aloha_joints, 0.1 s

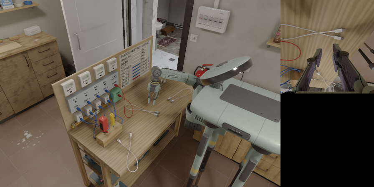R joints 74 96 -69 115 117 -99 -61, 608 -63 929, -7 23 -97, -95 -31 0, 27. Torso joints 593. Base. Camera -51 908 1919, 49 -62 -62, -78 -63 1
[1.293, 1.668, -1.210, 2.010, 2.043, -1.736, -1.064, 0.23, 0.593, 0.000, 0.000, 0.000]

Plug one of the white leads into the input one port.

[1.267, 1.720, -1.287, 1.975, 2.075, -1.756, -1.508, 0.23, 0.593, 0.000, 0.000, 0.000]
